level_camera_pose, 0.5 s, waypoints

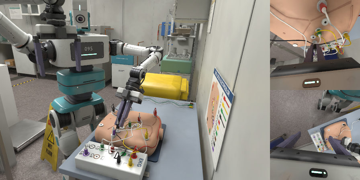R -282 165 663, 0 100 0, 74 0 68, 128. L -60 425 710, -30 82 -49, 85 0 -53, 14. Base. Camera 538, 1 34 94, 100 -3 0
R430541416500600500574500568128 L485606428470582451585500447014 B500500500

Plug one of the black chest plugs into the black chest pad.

R429541416 L489593426470582451585500447000
